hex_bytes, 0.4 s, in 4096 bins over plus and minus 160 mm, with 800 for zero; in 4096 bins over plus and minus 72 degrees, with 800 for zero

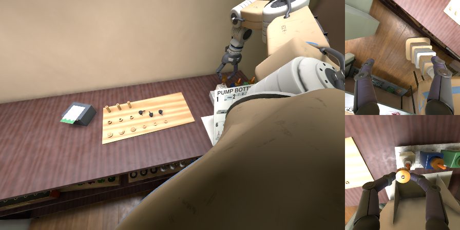R 293 472 612, 0 100 -1, 100 0 4, 26, tips 0 -20 145, 0 22 146. L -462 186 -80, 0 100 0, 67 0 75, 126, tips 0 75 146, 0 -74 147. Base. Head -48 53. Camera 1466, 0 80 60, 100 0 0

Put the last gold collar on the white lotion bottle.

83B86283B80180B7FFE9E800800800800800800800800800800800800000800800800800800800800800800800800
